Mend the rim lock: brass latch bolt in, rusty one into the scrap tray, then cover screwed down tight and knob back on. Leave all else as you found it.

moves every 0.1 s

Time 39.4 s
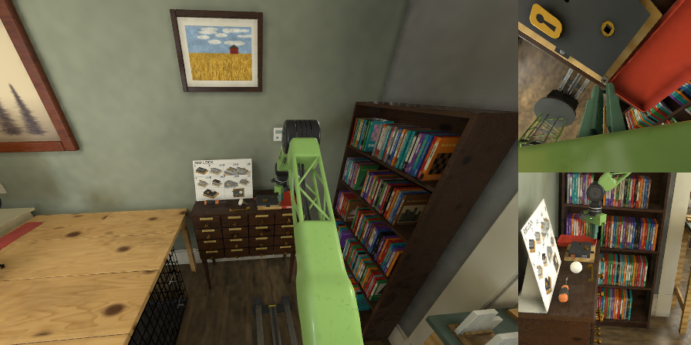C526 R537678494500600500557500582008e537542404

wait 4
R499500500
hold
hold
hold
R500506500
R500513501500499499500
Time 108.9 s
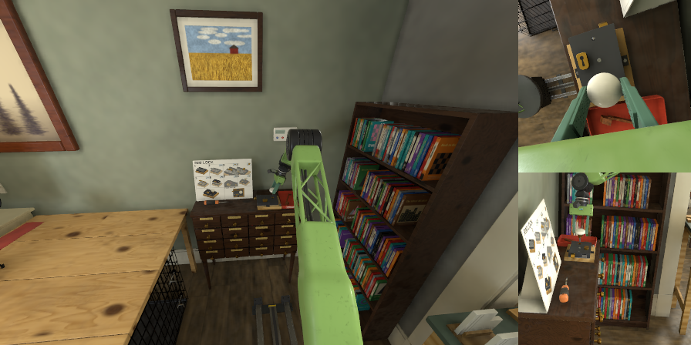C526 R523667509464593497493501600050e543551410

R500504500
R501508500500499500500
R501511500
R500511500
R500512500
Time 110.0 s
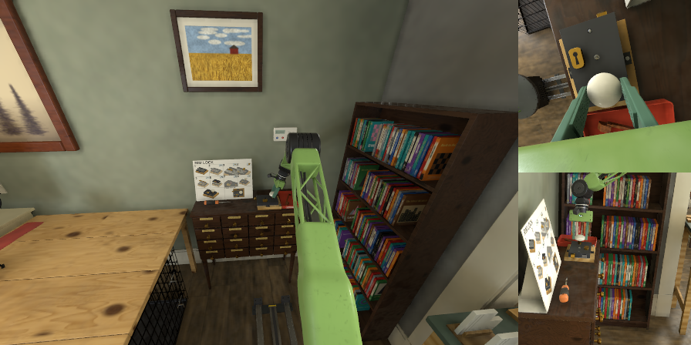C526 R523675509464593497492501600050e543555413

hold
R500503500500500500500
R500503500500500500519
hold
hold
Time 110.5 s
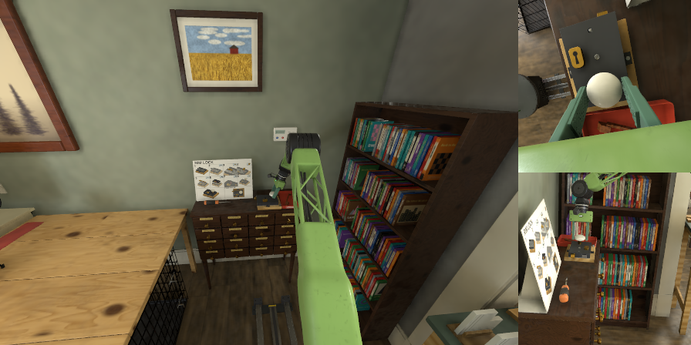C526 R523675509464593496491501600060e543556413

hold
hold
hold
R500490500
R500478500
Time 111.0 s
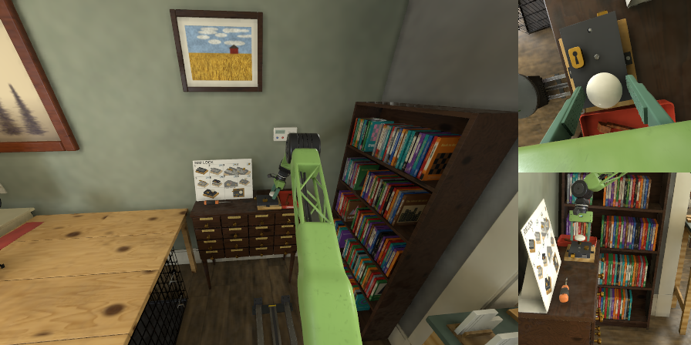C526 R523674509464593496491501600070e543555413

R499466497
R497462491
R492466477
R489472466
R489479467
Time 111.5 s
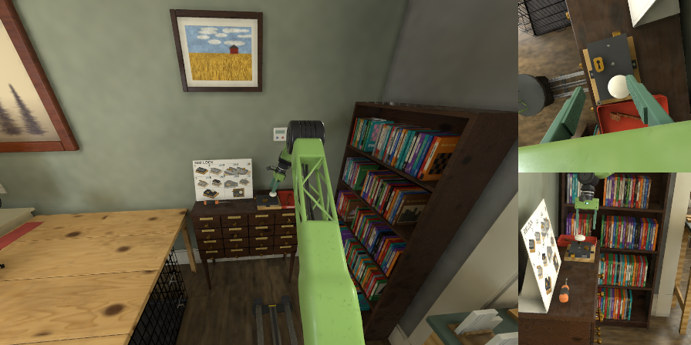C526 R521657501464593497491500600070e541540403

R492485476
R495494487
R498498496
hold
hold
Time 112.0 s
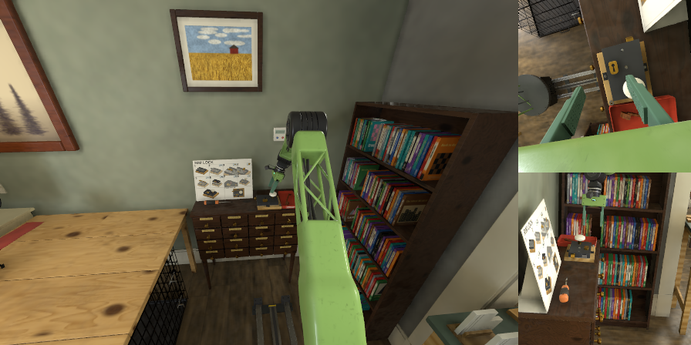C526 R518653494464593496491500600070e540534397

hold
hold
hold
hold
hold
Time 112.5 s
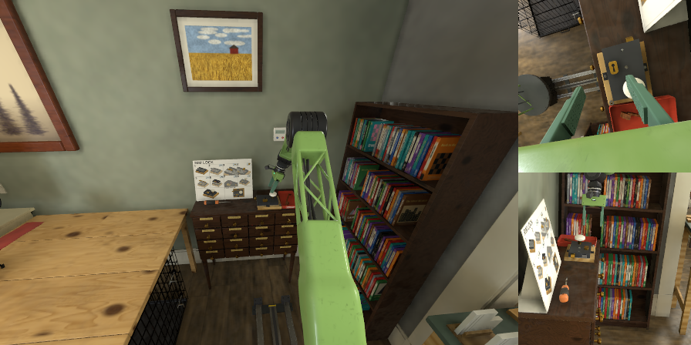C526 R518653494464593496491501600070e540534397

hold
hold
hold
hold
hold
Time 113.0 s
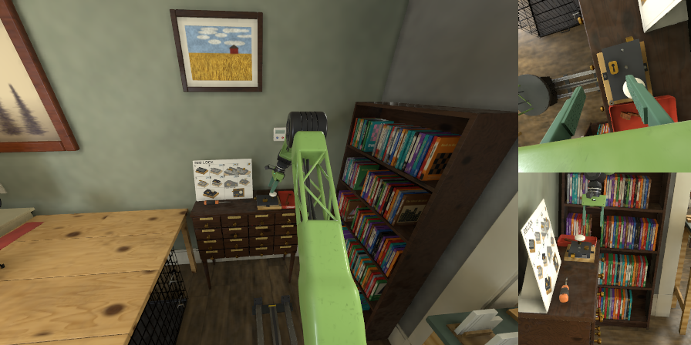C526 R518653494464593496491501600070e540534397

done
